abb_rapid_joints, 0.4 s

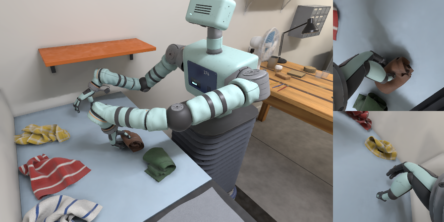R joints 26 38 8 104 60 -89 35, 564 -380 841, 14 0 -99, 99 0 14, 53, tips 12 7 104, 18 72 105, 3 72 105. L joints 90 12 -72 49 136 -118 93, 474 -46 837, -85 0 -52, -52 0 85, 10, tips 13 -30 104, 18 -51 105, 4 -53 104. Torso joints 190. Base. Camera 727 594 1414, -49 -69 -53, -83 56 3
T_ROB_R: MoveAbsJ [25.6,38.3,8.4,103.6,59.6,-89.1,35.1], vmax, fine, tool0;
T_ROB_R: g_MoveTo 52.8;
T_ROB_R: Set_thumb [12.3,6.8,104.3];
T_ROB_R: Set_index [17.7,72.3,105.4];
T_ROB_R: Set_middle [3.4,72.1,105.3];
T_ROB_L: MoveAbsJ [89.9,12.2,-71.9,48.6,136.2,-117.7,93.3], vmax, fine, tool0;
T_ROB_L: g_MoveTo 9.5;
T_ROB_L: Set_thumb [13.0,-30.0,103.6];
T_ROB_L: Set_index [17.9,-51.2,104.6];
T_ROB_L: Set_middle [3.8,-52.9,104.3];
Set_torso [190.4];
Set_base [0.0,0.0,0.0];

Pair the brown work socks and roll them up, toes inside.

T_ROB_R: g_MoveTo 52.9;
T_ROB_R: Set_thumb [12.3,6.5,104.3];
T_ROB_R: Set_index [17.6,72.3,105.4];
T_ROB_R: Set_middle [3.3,71.9,105.3];
T_ROB_L: MoveAbsJ [90.1,11.4,-71.7,46.6,136.1,-118.0,92.3], vmax, fine, tool0;
T_ROB_L: g_MoveTo 0.2;
T_ROB_L: Set_thumb [14.0,-36.0,101.6];
T_ROB_L: Set_index [17.9,-47.2,103.7];
T_ROB_L: Set_middle [3.8,-50.9,104.3];
Set_base [0.1,0.1,0.0];
